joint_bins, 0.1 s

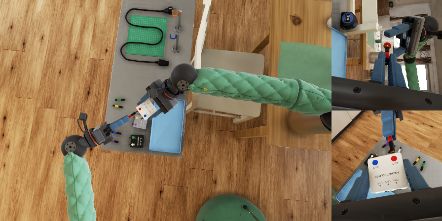R joints 81 35 -83 77 -61 56 -61, 961 -64 220, 10 75 -66, 99 -3 11, 57. L joints 69 24 -68 57 152 -71 163, 981 15 219, -16 -98 -7, -32 -2 95, 7. Torso joints 685. Camera 816 -46 1028, 12 -9 -99, -63 -77 -1

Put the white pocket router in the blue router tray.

128 128 128 128 128 128 128 110 126 127 131 128 125 128 130 1 128
